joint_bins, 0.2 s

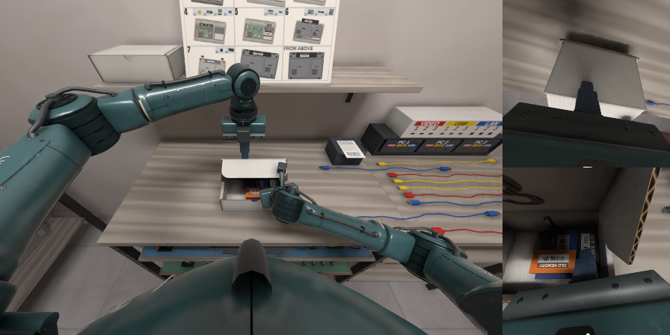R joints 37 29 -69 116 0 -85 59, 475 -81 845, 75 1 -66, 15 -98 16, 0. L joints 91 14 -86 79 90 -94 65, 497 19 984, 0 0 -100, -1 -100 0, 0. Torso joints 386. Base. Head 0 45. Camera 110 0 1317, 71 0 -71, 0 -100 0

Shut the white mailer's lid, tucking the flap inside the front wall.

128 127 128 127 128 126 127 35 128 128 128 128 128 128 128 0 128 128 128 128 128 128
